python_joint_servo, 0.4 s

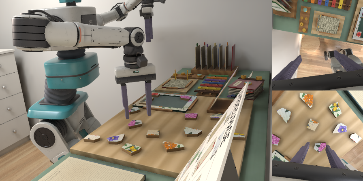R joints 101 70 -108 120 -90 81 121, 382 -314 869, 0 1 -100, -95 -31 0, 65. L joints 110 69 -83 114 -72 110 -132, 370 328 1054, 0 0 -100, 0 -100 0, 128. Torso joints 330. Base. Camera 518 -1116 1203, -16 94 -30, 99 15 -7
right.servo_j([1.763, 1.224, -1.885, 2.088, -1.574, 1.418, 2.111])
right.gripper.move(0.065)
left.servo_j([1.927, 1.208, -1.451, 1.984, -1.257, 1.926, -2.301])
left.gripper.move(0.128)
torso.move(0.330)
base.move(0.000, 0.000, 0.000)

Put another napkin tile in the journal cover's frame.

right.servo_j([1.747, 1.444, -1.848, 1.923, -1.583, 1.469, 2.265])
left.servo_j([1.928, 1.208, -1.451, 1.984, -1.257, 1.927, -2.300])
